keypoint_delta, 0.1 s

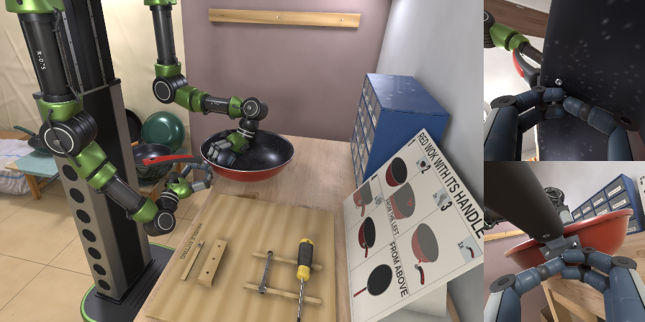R -99 510 859, 79 -34 51, 60 24 -77, 0, tips 0 -8 130, 12 7 129, -12 2 128. L -89 500 856, -71 41 -57, 30 91 29, 0, tips 0 8 129, 12 -9 131, -12 -5 129. Base. Camera 1439, 1 49 87, 100 -2 0

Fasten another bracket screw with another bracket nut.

R500500500t500508494i500493498m500499499 L500503501501490491494491503t500495497i500505497m500500500
